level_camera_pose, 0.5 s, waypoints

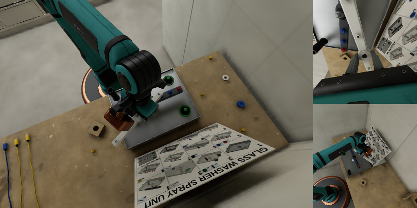R -93 511 148, -16 97 -20, 76 0 -64, 35. Camera 712, -5 93 36, 100 6 0
R477628287484597480576500436035

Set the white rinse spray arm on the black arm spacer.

R485628309477597489545500411026
